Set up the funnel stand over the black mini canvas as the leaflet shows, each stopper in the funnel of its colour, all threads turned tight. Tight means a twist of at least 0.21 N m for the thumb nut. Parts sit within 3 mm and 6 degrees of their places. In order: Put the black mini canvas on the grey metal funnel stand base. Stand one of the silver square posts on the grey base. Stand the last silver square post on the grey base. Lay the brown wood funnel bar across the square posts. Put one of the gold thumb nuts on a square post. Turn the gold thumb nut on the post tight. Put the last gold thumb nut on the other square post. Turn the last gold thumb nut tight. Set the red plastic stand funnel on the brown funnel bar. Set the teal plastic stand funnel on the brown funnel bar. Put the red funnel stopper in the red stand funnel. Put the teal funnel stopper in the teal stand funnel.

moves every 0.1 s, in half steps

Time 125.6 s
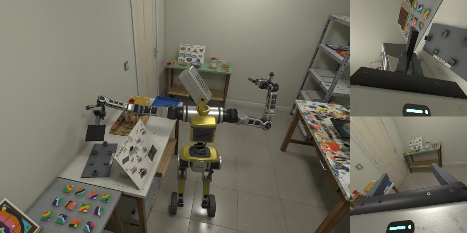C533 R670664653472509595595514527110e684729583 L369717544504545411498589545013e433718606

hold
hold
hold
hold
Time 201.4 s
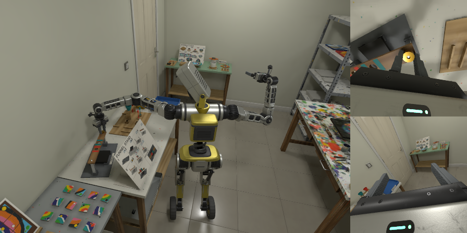C533 R659649648464509593593514535110e679714579 L367749570500600500557500582027e433689599

L500496500500540500500
L500496500500540500500
L500498500500500500500
hold
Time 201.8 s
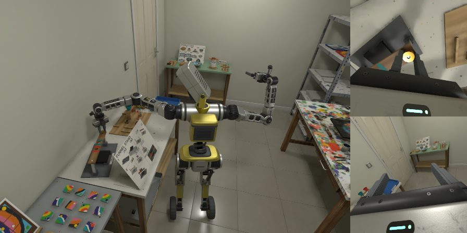C533 R659649648464509593593514535110e679713579 L367749570500600500566500575028e433689599

hold
hold
L502500500
hold
L500500500500510500500
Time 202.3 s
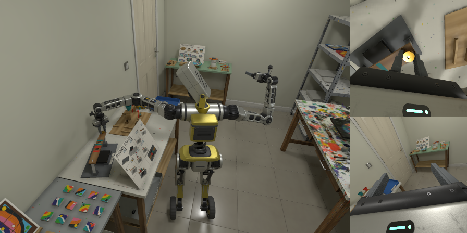C533 R659649648464509593593514535110e679714579 L367749570500600500566500575027e433689599

L500500500500524500500
L500500500500536500500
L500500500500542500500
L500500500500532500500
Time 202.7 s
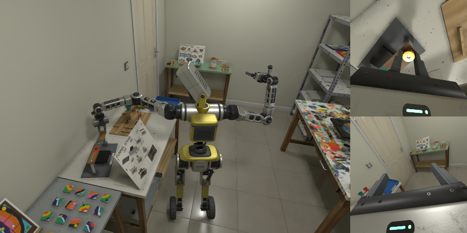C533 R659649648464509593593514535110e679714579 L367749570500600500582500557029e433689599

L500500502500516500500
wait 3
L500500502500502500513
hold
hold
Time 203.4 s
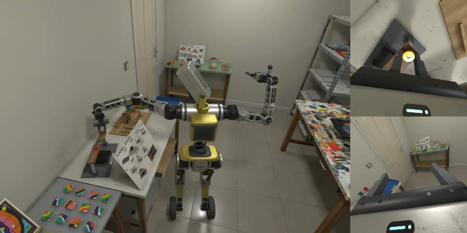C533 R659649648464509593593514535110e679714579 L367749570500600500584500554029e433689599

hold
hold
hold
L500498498
L500482498
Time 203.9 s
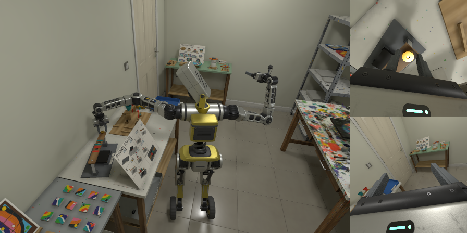C533 R659649648464509593593514535110e679714579 L367749570500600500584500554042e433689599

L500458500500500500507
L509446510500494500500
L522448524500486500500
L538472541500478500500
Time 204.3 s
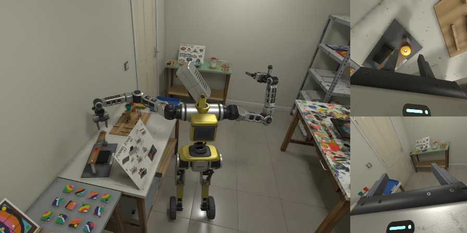C533 R659649648464509593593514535110e679714579 L369739572500600500582500558049e435685602

L552504556500470500500
L558526565500464498500
L559532569500464498500
L560532566500464500500
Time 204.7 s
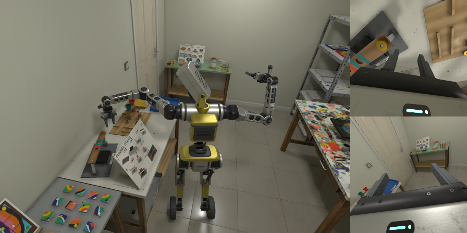C533 R659649648464509593593514535110e679714579 L381743585500600500565500576049e446685616

L560530566500464500500e564520555
L560530566500464500500
L560530566500464498500
L560530566500464498500
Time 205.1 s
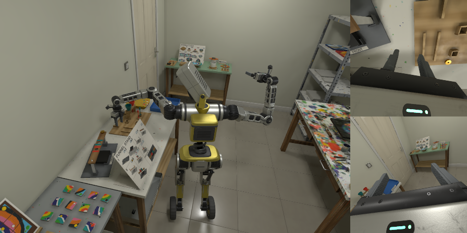C533 R659649648464509593593514535110e679713579 L394749600500600500542500591049e461689627

L558530567502464500500
L558530567502464500500
L560530566500464500500
L560530566500464500500
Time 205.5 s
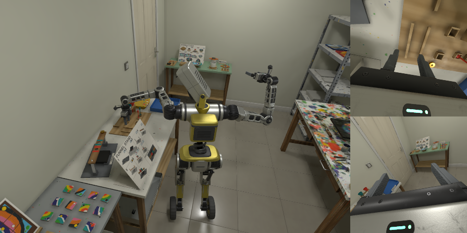C533 R659649648464509593593514535110e679713579 L405755612500600500520500598049e476692633

L561530568500464498500
L558530567500464498500
L558530567500464500500
L558530567500464500500
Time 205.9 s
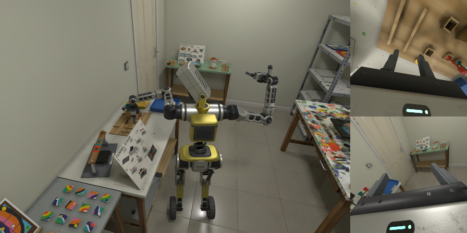C533 R659649648464509593593514535110e679713579 L420763629500600500489500599049e491695636

L558530567500464500500
L550534556502470500500
L536542539502478500500
L522546524500486500500
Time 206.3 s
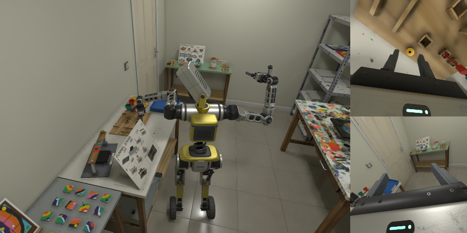C533 R659649648464509593593514535110e679713579 L430769640500600500469500595049e501698636

L511548512
L503548503500498500500
L500546500
L500532500
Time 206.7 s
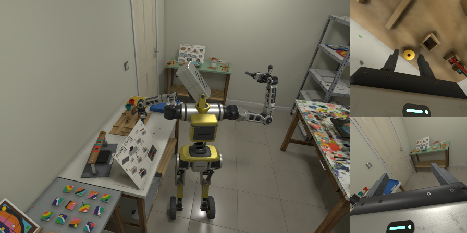C533 R659649648464509593593514535110e679714579 L432779642500600500465500594049e501703636

hold
hold
L500498500500500500494
L498500498
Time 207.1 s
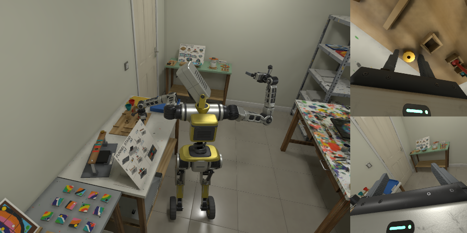C533 R659649648464509593593514535110e679714579 L432782642500600500465500594048e500704636

L498500498500502500473
hold
hold
hold
L500496500
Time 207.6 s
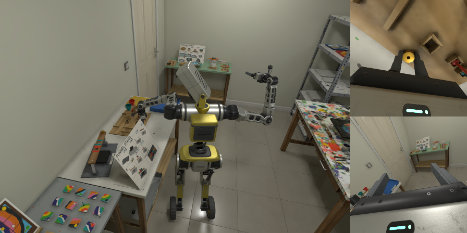C533 R659649648464509593593514535110e679714579 L432782642500600500466500594029e500704636

L500472500500498500490
L497446497500496500500
L490436476500486500500
L481440451500470498500
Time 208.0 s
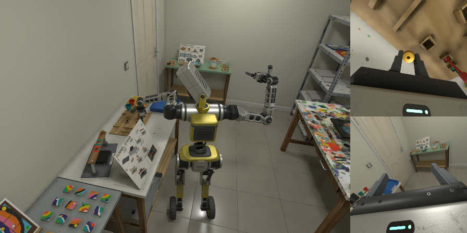C533 R659649648464509593593514535110e679714579 L430771638500600500458500591028e501699636

L468452421500448498500
L456466397500432500500
L454474387500426500500
L453474386500426500500
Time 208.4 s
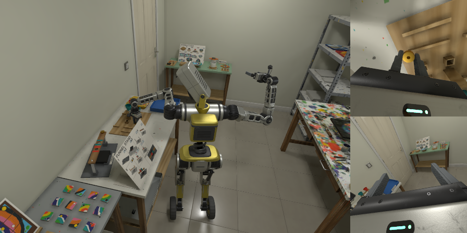C533 R659649648464509593593514535110e679714579 L421764616500600500420500560028e491695636

L453474386500424500500
L453474386500424500500
L453474386498426500500
L453474386498426500500
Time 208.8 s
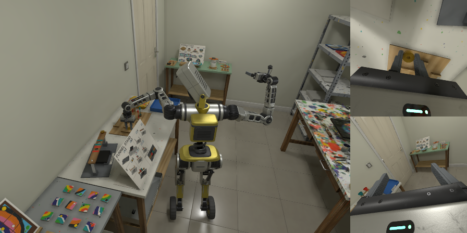C533 R659649648464509593593514535110e679714579 L411758592500600500400500507028e473692632

L453474386500426500500
L453474386500426500500
L453474386500424500500
L454474387500424500500
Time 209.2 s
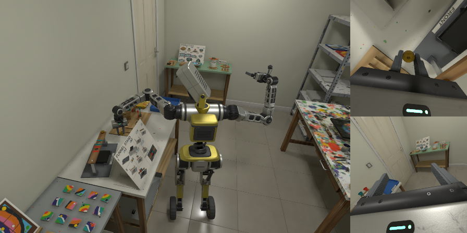C533 R659649648464509593593514535110e679714579 L401753567500600501412501452028e452691621

L453474386498426500500
L453474386498426500500
L453474386500424500500
L455474385500424500500
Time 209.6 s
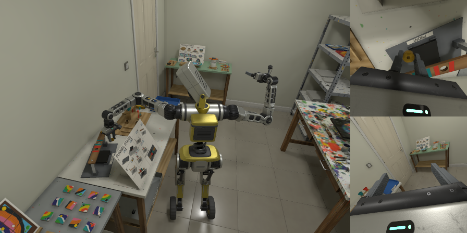C533 R659649648464509593593514535110e679714579 L391747542501600500452501412028e435690603

L453474386500424500500
L453474386498424502500
L453474386498424502500
L454474387500426502500
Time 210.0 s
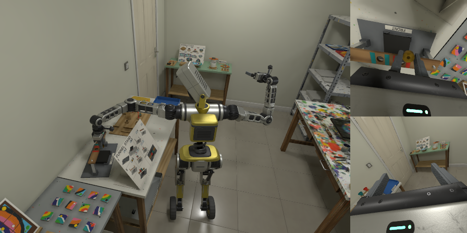C533 R659649648464509593593514535110e679714579 L380741517501600500507500400028e425690578

L455474391500430502500
L458476399498434502500
L465482418498444502500
L474486440500458502500
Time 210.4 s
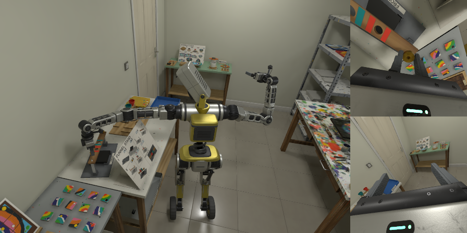C533 R659649648464509593593514535110e679714579 L373737499501600500546500411028e424692549

L484490467500476502500
hold
hold
hold
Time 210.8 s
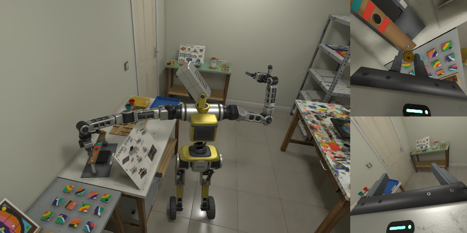C533 R659649648464509593593514535110e679714579 L371736495500600500555500417028e426692540

hold
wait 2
L498502500
hold
hold
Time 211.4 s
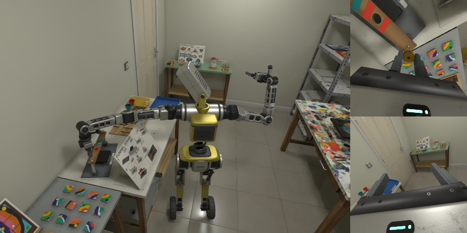C533 R659649648464509593593514535110e679714579 L371736495500600500555500417028e426692540

hold
L502508500
L502520500
L500530502
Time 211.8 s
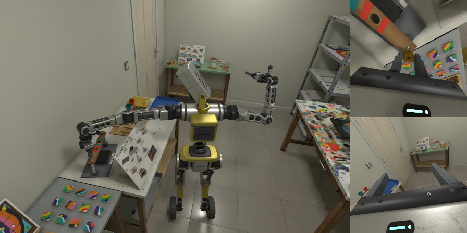C533 R659649648464509593593514535110e679714579 L371739495500600500555500417028e426692541

L500536500
L500536500
L500530500
L500524500
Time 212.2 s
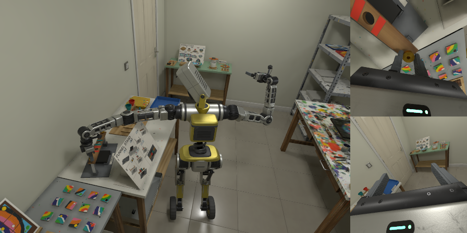C533 R659649648464509593593514535110e679714579 L371746495500600500555500417028e425694542

L500518500
L500510500
hold
hold
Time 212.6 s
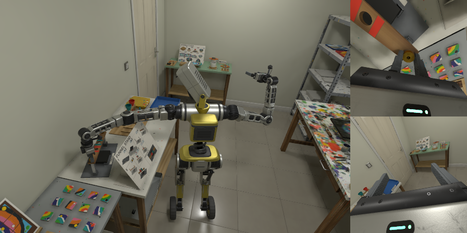C533 R659649648464509593593514535110e679714579 L371749495500600500555500417028e425695542

L500500500500500498500
L500500500500508498500
L502500500500540500500
L502500500500576500500
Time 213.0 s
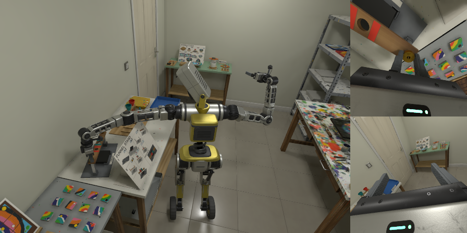C533 R659649648464509593593514535110e679714579 L371749495500600500537500407028e426695542

L500500500500594500500
L500500500500598498500
L500500500500600498500
L500502500500584500513
